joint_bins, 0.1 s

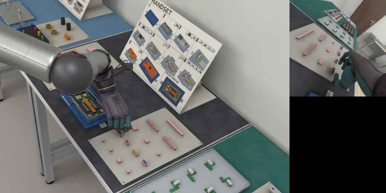R joints 56 99 58 97 52 -90 -35, 472 -176 43, 0 0 -100, -1 -100 0, 19, tips 17 23 107, 17 71 107, 6 44 74, -10 40 66, -21 39 60. Torso joints 864. Base. Camera -64 -952 979, 48 59 -64, 81 -58 7

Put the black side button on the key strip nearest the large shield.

128 128 128 128 128 128 128 49 128 128 128 128 128 128 128 128 128 128 128 128 128 128 128 128 128 128 128
